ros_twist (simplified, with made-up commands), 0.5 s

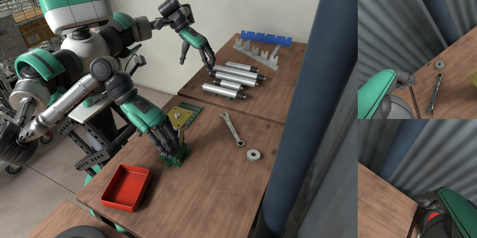R 540 -246 305, 1 0 -100, 100 0 1, 96, tips 15 -12 123, 21 106 124, 4 106 125, -13 107 122, -28 104 102. L 438 157 302, 1 0 -100, -100 0 -1, 96, tips 15 12 123, 21 -106 124, 4 -106 125, -13 -107 122, -28 -104 102. Base. Camera 854 -610 772, -42 64 -64, 86 51 -6

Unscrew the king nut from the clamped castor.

right_twist: {linear: {x: 0.001, y: 0.000, z: 0.000}, angular: {x: 0.00, y: 0.00, z: 0.00}}
right_gripper: {position: 0.096}
right_thumb: {thumb_x: 0.000, thumb_y: 0.000, thumb_z: 0.000}
right_index: {index_x: 0.000, index_y: 0.000, index_z: 0.000}
right_middle: {middle_x: 0.000, middle_y: 0.000, middle_z: 0.000}
right_ring: {ring_x: 0.000, ring_y: 0.000, ring_z: 0.000}
right_little: {little_x: 0.000, little_y: 0.000, little_z: 0.000}
left_twist: {linear: {x: 0.001, y: 0.000, z: 0.000}, angular: {x: 0.00, y: 0.00, z: 0.00}}
left_gripper: {position: 0.096}
left_thumb: {thumb_x: 0.000, thumb_y: 0.000, thumb_z: 0.000}
left_index: {index_x: 0.000, index_y: 0.000, index_z: 0.000}
left_middle: {middle_x: 0.000, middle_y: 0.000, middle_z: 0.000}
left_ring: {ring_x: 0.000, ring_y: 0.000, ring_z: 0.000}
left_little: {little_x: 0.000, little_y: 0.000, little_z: 0.000}
cmd_vel: {linear: {x: 0.005, y: -0.001}, angular: {z: 0.000}}
